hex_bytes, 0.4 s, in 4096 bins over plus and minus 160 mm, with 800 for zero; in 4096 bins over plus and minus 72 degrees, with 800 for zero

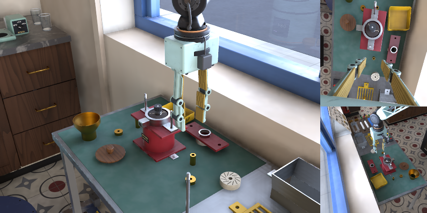R 76 513 839, 1 100 0, 81 -1 58, 63. Base. Camera 677, -1 49 87, 100 2 0

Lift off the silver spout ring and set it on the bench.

C0B6E06A27FE7FD8004E1800800800
